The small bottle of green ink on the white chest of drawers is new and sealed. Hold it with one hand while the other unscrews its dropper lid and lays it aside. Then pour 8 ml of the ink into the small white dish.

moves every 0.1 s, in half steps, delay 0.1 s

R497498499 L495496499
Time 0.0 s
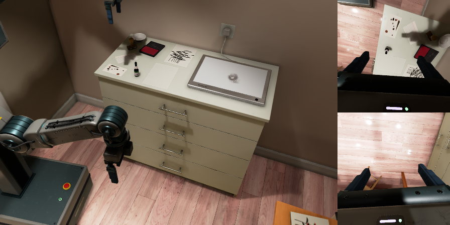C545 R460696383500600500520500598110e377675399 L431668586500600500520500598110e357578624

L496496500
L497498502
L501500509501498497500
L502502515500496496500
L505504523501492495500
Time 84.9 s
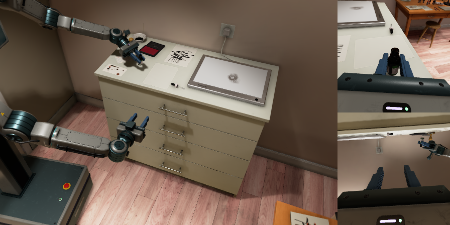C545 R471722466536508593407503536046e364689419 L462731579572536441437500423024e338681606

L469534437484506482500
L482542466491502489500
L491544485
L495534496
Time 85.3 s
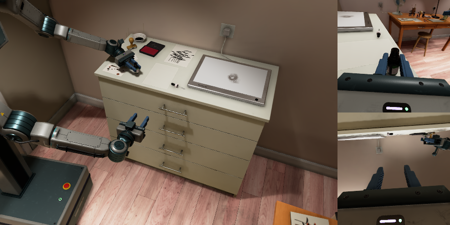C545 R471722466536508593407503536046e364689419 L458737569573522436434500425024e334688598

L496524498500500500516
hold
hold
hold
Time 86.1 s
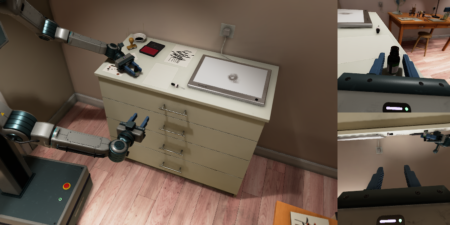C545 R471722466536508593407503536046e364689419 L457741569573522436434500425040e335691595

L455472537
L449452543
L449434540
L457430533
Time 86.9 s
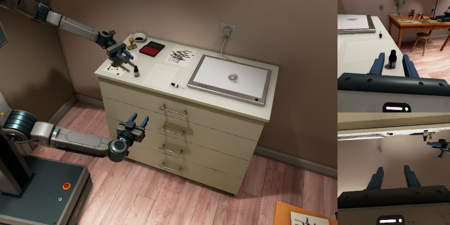C545 R471722466536508593407503536046e364689419 L445728579573522436434500425040e324675612

hold
hold
hold
hold
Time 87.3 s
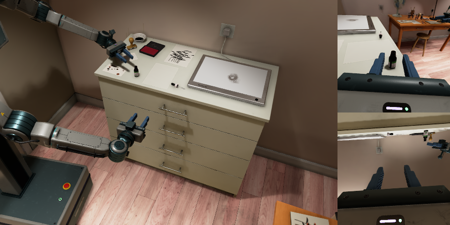C545 R471722466536508593407503536046e364689419 L445727579573522436434500425040e324674613

hold
hold
L498496501
hold
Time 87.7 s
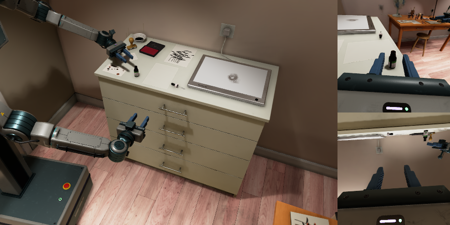C545 R471722466536508593407503536046e364689419 L445727579573522436434500425040e324674613

hold
hold
hold
hold
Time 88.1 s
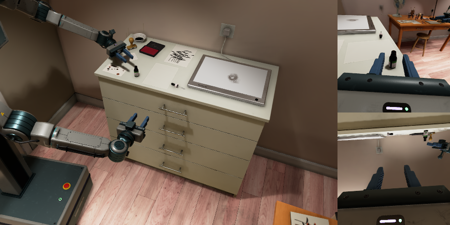C545 R471722466536508593407503536046e364689419 L445727580573522436434500425040e324674613

hold
hold
hold
hold
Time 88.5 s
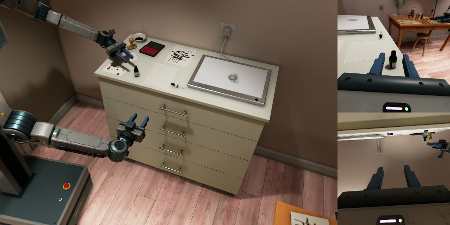C545 R471722466536508593407503536046e364689419 L445727580573522436434500425040e324674613

hold
hold
hold
hold
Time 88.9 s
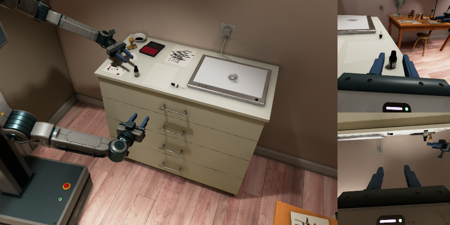C545 R471722466536508593407503536046e364689419 L445727580573522436434500425040e324674613

hold
hold
hold
hold
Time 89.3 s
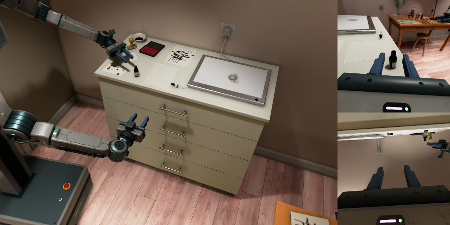C545 R471722466536508593407503536046e364689419 L445727580573522436434500425040e324674613

done
